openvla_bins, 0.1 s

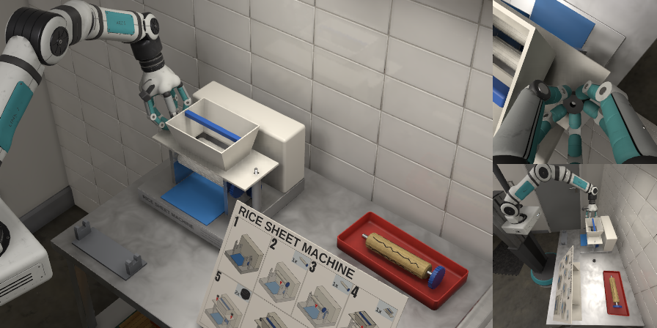R -188 -108 2069, 25 86 45, -38 -34 86, 24, tips 0 -21 147, 17 -8 146, 12 14 145, -12 17 146, -22 -1 146. Base. Camera 1438, -3 -76 -65

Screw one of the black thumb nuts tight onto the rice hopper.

128 128 128 138 163 146 16 128 128 128 128 128 128 128 128 128 128 128 128 128 128 128 128 128 128
